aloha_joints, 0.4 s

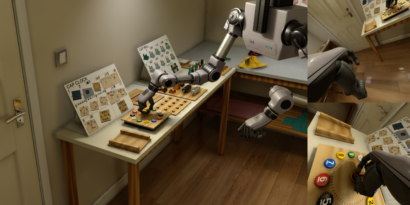R joints 17 9 79 6 -62 3, 574 -347 52, -5 -1 -100, 100 -8 -4, 2, tips 14 33 108, 22 55 110, 5 45 62, -12 43 56, -28 41 51. L joints -9 39 127 45 -73 -7, 420 330 174, 0 0 -100, -87 50 0, 28, tips 16 -17 109, 24 -76 110, 5 -43 74, -11 -40 65, -27 -38 59. Torso joints 619. Base. Camera 1546 1363 1037, -47 -78 -42, -86 51 0
[-0.156, 0.676, 2.208, 0.788, -1.269, -0.117, 0.29, 0.016, -0.017, 0.109, 0.024, -0.076, 0.110, 0.005, -0.043, 0.074, -0.011, -0.040, 0.065, -0.027, -0.038, 0.059, 0.300, 0.153, 1.375, 0.099, -1.078, 0.060, 0.02, 0.014, 0.033, 0.108, 0.022, 0.055, 0.110, 0.005, 0.045, 0.062, -0.012, 0.043, 0.056, -0.028, 0.041, 0.051, 0.619, 0.000, 0.000, 0.000]

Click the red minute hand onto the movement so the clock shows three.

[-0.155, 0.675, 2.208, 0.788, -1.269, -0.118, 0.29, 0.016, -0.018, 0.108, 0.024, -0.076, 0.110, 0.005, -0.043, 0.074, -0.012, -0.040, 0.066, -0.027, -0.038, 0.059, 0.300, 0.153, 1.373, 0.100, -1.076, 0.060, 0.12, 0.015, 0.027, 0.108, 0.023, 0.064, 0.110, 0.005, 0.044, 0.066, -0.012, 0.042, 0.059, -0.027, 0.039, 0.054, 0.619, 0.000, 0.000, 0.000]
